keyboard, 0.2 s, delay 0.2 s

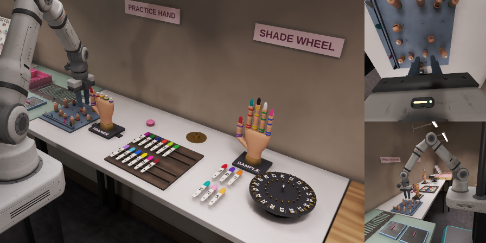R -409 686 1372, 1 100 0, 57 -1 82, 27. Base. Camera 1558, 2 49 87, 100 -4 0

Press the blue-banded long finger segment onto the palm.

> f9 w1
